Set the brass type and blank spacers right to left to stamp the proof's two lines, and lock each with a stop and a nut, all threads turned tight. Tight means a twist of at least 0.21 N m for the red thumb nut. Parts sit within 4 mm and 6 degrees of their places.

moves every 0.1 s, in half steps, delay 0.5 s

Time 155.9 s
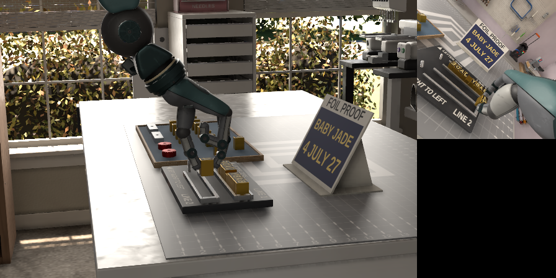C512 R496563514500600500598500519006t515533624i516563625m507545562e442427499

hold
R499506503
R499516507503502501500
R500530506503504501500
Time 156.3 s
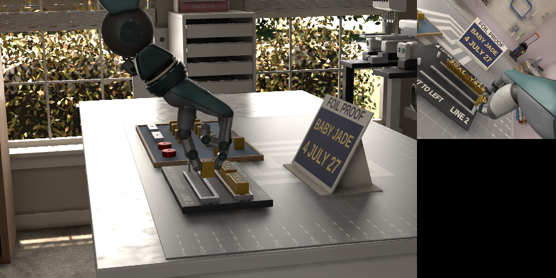C512 R496563513500600500598500519006t516533624i516563625m507545562e442427499

R501538502
R500534500502502499500
R498522501
R499510498
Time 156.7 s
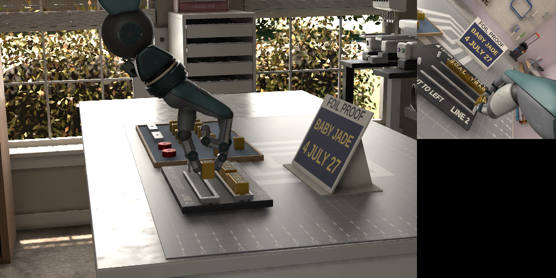C512 R496565514500600501598500519006t516533624i516563625m507545562e442428499

R500506496
R502504495
R501504497
hold
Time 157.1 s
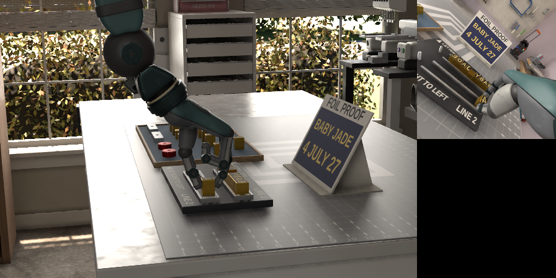C512 R496572514500600502599500517006t516533624i516562625m507545562e444435499

hold
hold
Rt500506498i500494498
Rt500501500i500500501
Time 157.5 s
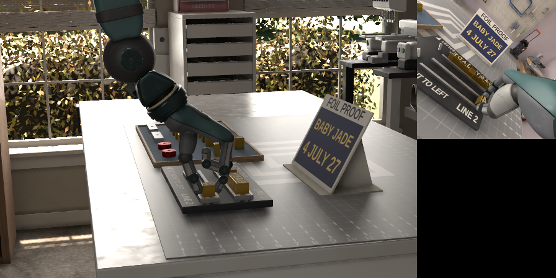C512 R496573513500600502599500517006t516533624i516562625m507545562e444436499

Rt500498500i500502500
Rt500496500i500504500
R500502500t500492500i500506500m500499503
Ri500506500m500498507
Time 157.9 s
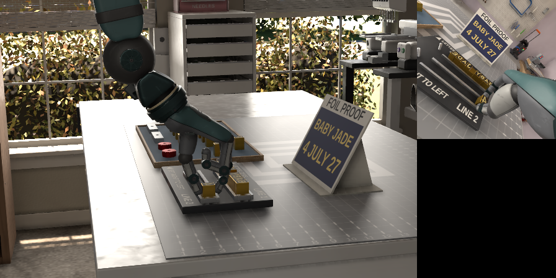C512 R496573513500600502599500517006t516533624i516563625m507545562e444436499

Ri500502500m500498507
Rt499499500m500500506
R500498500i499499500m500501505
R500496500m500501504
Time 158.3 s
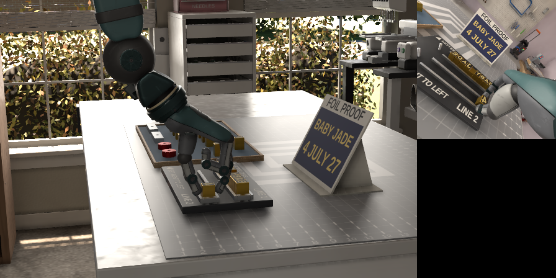C512 R496573513500600502599500517013t516528624i516567625m507545563e444436499

R500490500
R500482500500498500500
R503470501498498501500
R509458501498498501500
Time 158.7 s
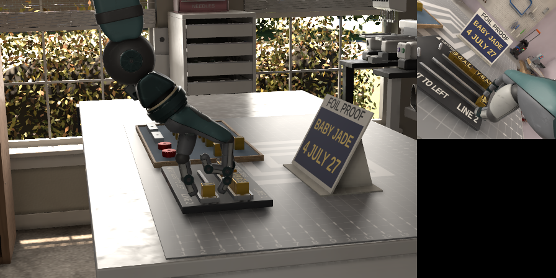C512 R496573513500600502599500517017t515524625i516569625m507543571e444436499

R522460502
R534474504498498501500m500500501
R534488504
hold
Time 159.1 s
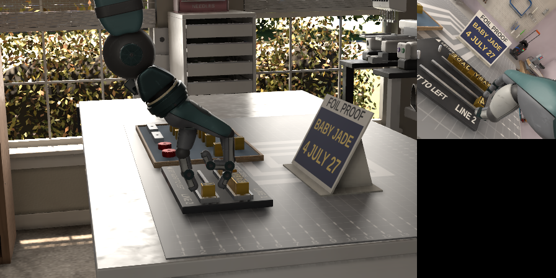C512 R497569514500600501598500518018t515524625i515569625m507544573e443433499

hold
hold
hold
B502500500
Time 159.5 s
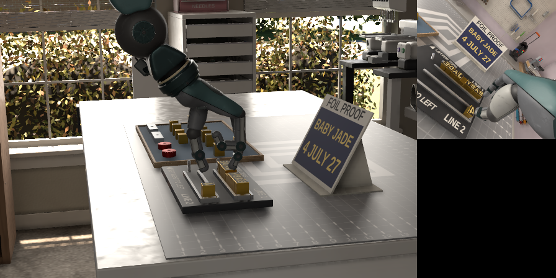C512 R502563514499600500598501519017t515524625i515569625m507544574e442429499

B508500500
R500500500 B518500500
B527500500
B536500500
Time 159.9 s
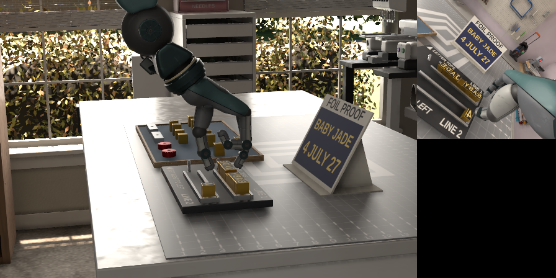C512 R503563514500600500598500519017t515524625i515569625m507544574e442429499

B544500500
B551500501
B557500501
B562500501
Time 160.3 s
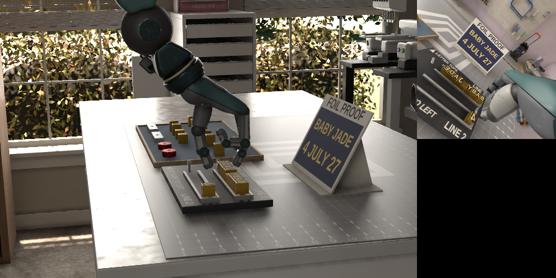C512 R501563522500600500598500519017t515524625i515569625m507544574e441429505

B566500500
B569500500
B570500500
B570500501
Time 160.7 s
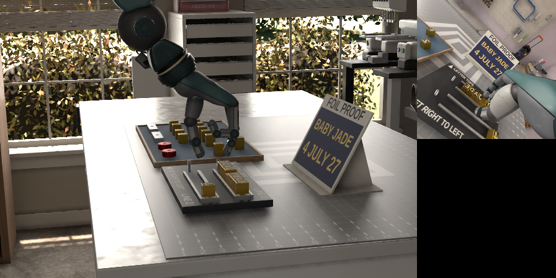C512 R497563545500600500598500519017t515524625i515569625m507544574e437429526

B569500501
B566500500
B562500500
B557500500
